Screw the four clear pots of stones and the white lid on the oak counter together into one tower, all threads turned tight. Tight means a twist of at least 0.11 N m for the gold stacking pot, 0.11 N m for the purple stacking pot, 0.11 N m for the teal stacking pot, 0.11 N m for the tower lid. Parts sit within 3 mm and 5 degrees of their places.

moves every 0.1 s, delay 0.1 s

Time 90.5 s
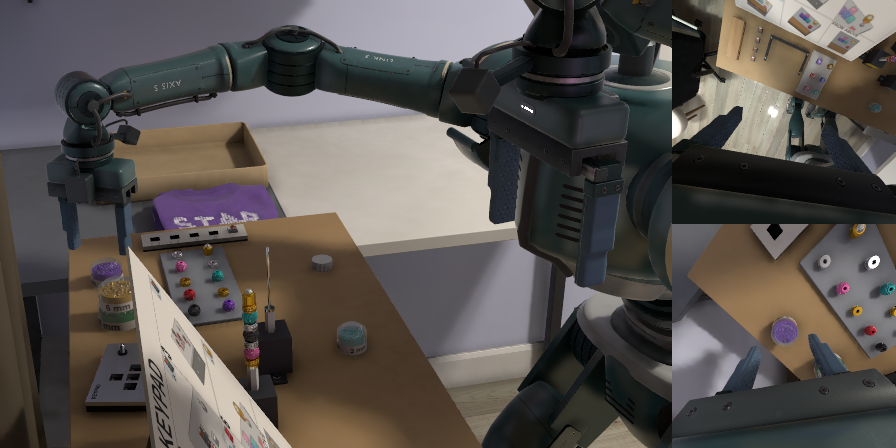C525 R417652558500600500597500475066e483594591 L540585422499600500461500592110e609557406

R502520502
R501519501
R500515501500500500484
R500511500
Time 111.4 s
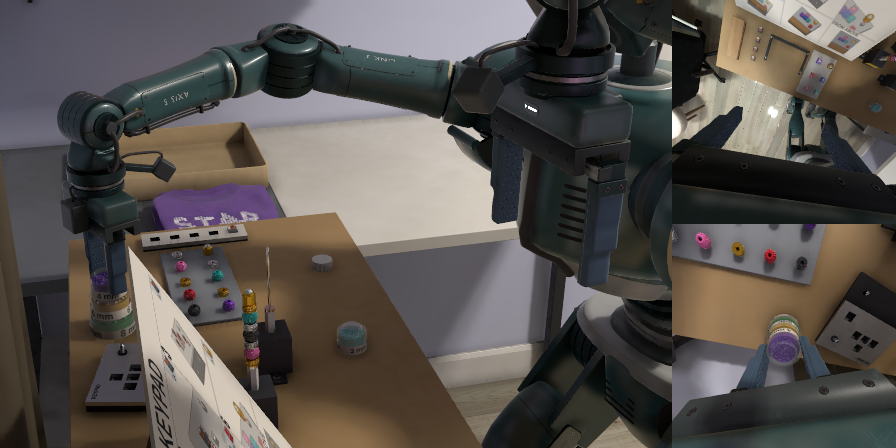C525 R426648526500600500555501417042e482590576 L541585422499600500461500592110e609557406

R500513500500552499500
R500513500500552499500e500500499
R500513500499553499500e500497499
R500513500499552499500e500499500
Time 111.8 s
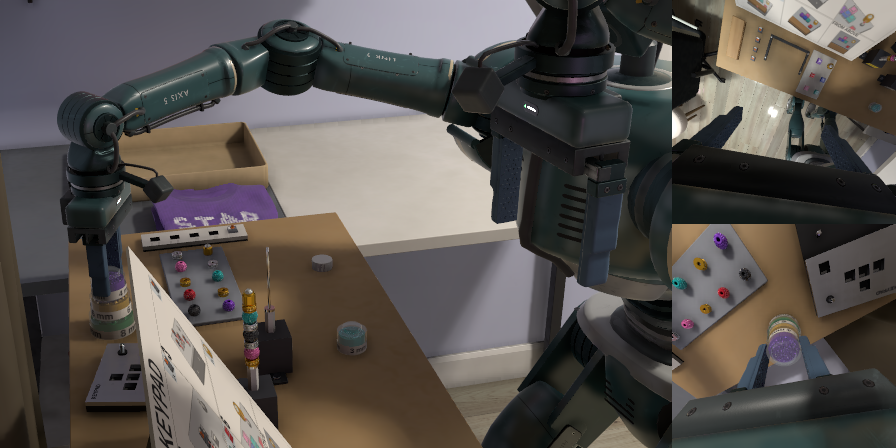C525 R426648526500600501480501402042e482588575 L541585422499600500461500592110e609557406

R500513500500552499500
R500513500500552499500
R500513501499553499500
R500513501499553499500
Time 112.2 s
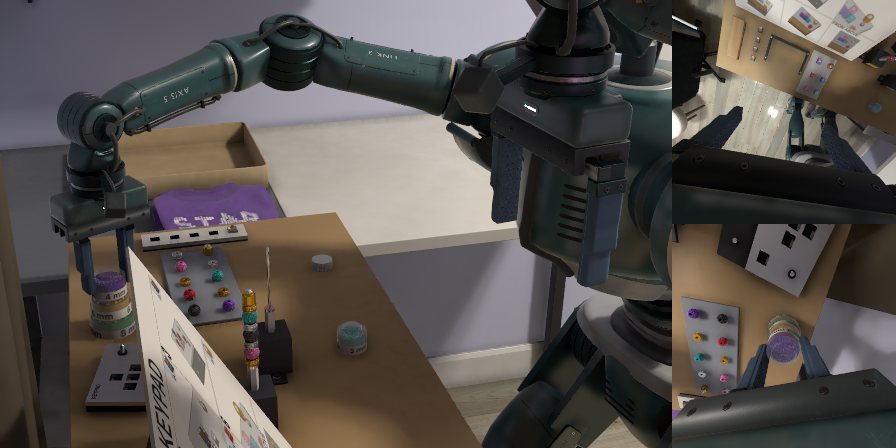C525 R426648526500600501412500453042e482586574 L541585422499600500461500592110e609557406

R500513501500551499500
R500513501500545499500
R500513501500537499500
R500513501500528499500
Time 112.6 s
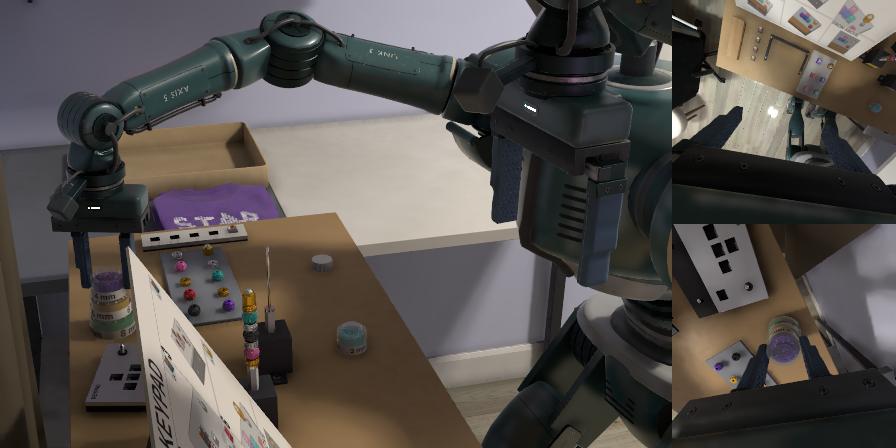C525 R426648526500600500401500511042e483585574 L541585422499600500461500592110e609557406

R500513501500519499500
R500513501500510499500
hold
hold
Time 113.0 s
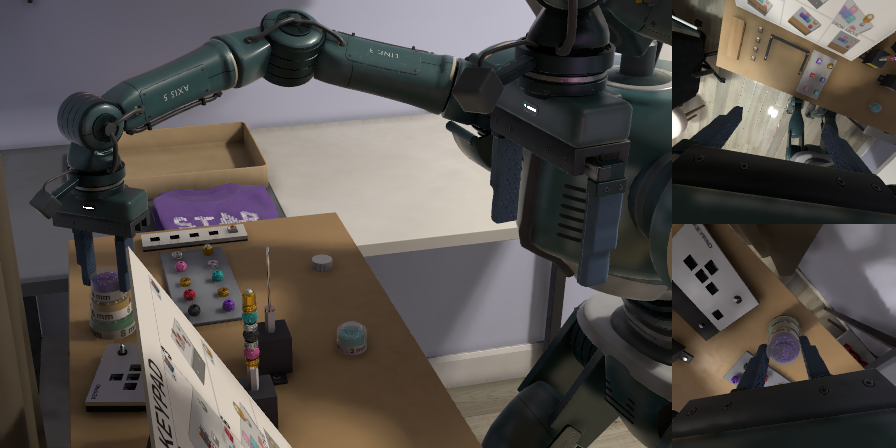C525 R426648526500600500406500533042e483585574 L541585422499600500461500592110e609557406

R500508501
R500505501500501499517
R500504501
hold
hold
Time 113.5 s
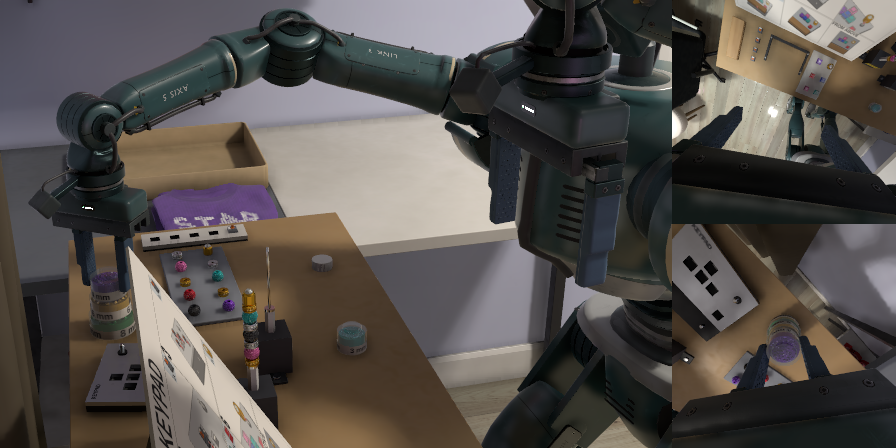C525 R426648526500600500406500534042e483584574 L541585422499600500461500592110e609557406

hold
hold
R500500500
hold
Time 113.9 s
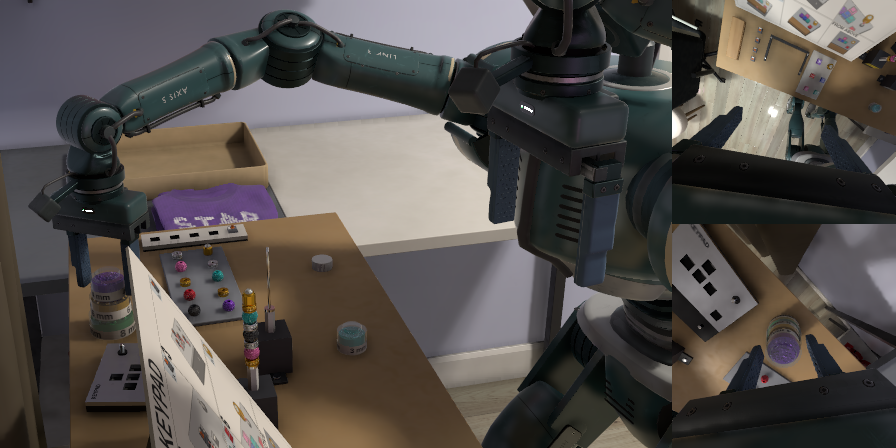C525 R426649526500600500406500534059e483585574 L540585422499600500461500592110e609557406

hold
hold
R500497500500497500500
R501493500500492500500
R504485500500481501500
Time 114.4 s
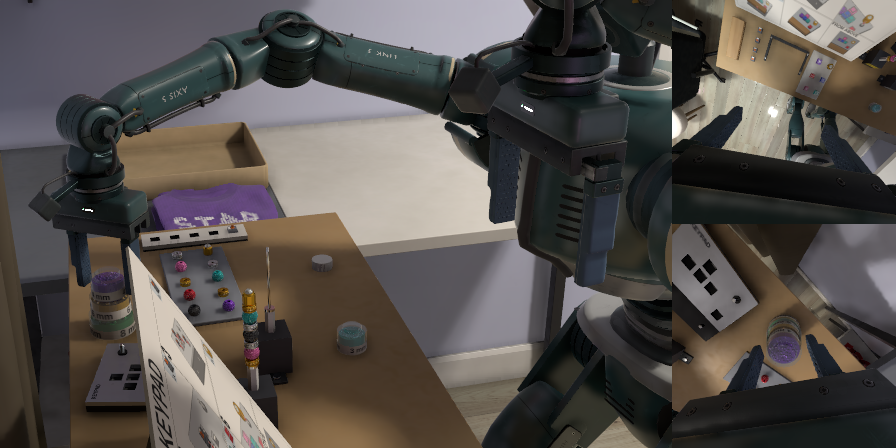C525 R426649526501600500405500532059e483585574 L540585422499600500461500592110e609557406

R511479500500471501500
R523480500500462500500e507483518
R534486501500457500500
R541491500500455500500
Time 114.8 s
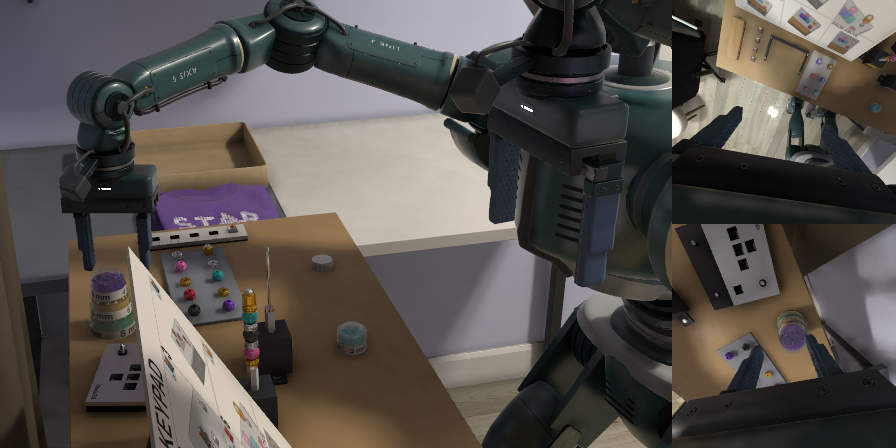C525 R434640526500600500401500483059e485578582 L540585422499600500461500592110e609557406

R544494499500454500500
R545496499500453499500
R545497499500452499500
R545498497500452500500
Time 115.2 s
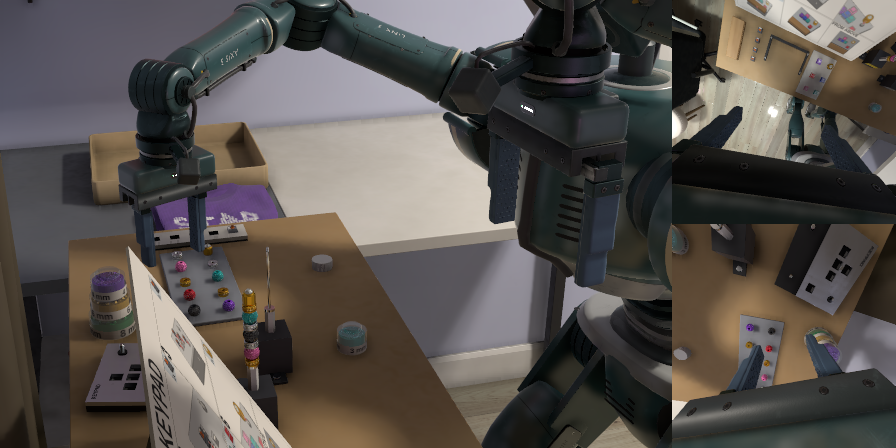C525 R450638526499600500429500430059e488576591 L540585422499600500461500592110e609557406

R546499495500452500500e505497512
R545501493500453499500e503497506
R544502490500452499500
R542505487500452500500
